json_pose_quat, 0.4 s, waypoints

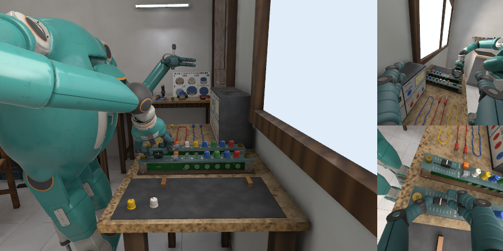R 318 -152 70, 7 64 -76, 94 21 26, 26, tips 0 -22 146, 12 19 146, -12 22 147. L 368 293 339, 29 -96 -7, -96 -29 4, 126, tips 0 75 145, 12 -74 147, -12 -74 147. Base. Camera 425 -809 314, -1 97 -25, 100 1 -2
{"right": {"position": [0.318, -0.152, 0.070], "rotation": [0.174, -0.553, -0.758, -0.298], "gripper": 0.026, "thumb": [0.000, -0.022, 0.146], "index": [0.012, 0.019, 0.146], "middle": [-0.012, 0.022, 0.147]}, "left": {"position": [0.368, 0.293, 0.339], "rotation": [0.419, 0.597, -0.424, 0.537], "gripper": 0.126, "thumb": [0.000, 0.075, 0.145], "index": [0.012, -0.074, 0.147], "middle": [-0.012, -0.074, 0.147]}, "base": [0.000, 0.000, 0.000]}

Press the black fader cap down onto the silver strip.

{"right": {"position": [0.300, -0.156, 0.080], "rotation": [0.199, -0.519, -0.782, -0.282], "index": [0.012, 0.020, 0.146], "middle": [-0.012, 0.022, 0.146]}, "left": {"position": [0.368, 0.293, 0.340]}}
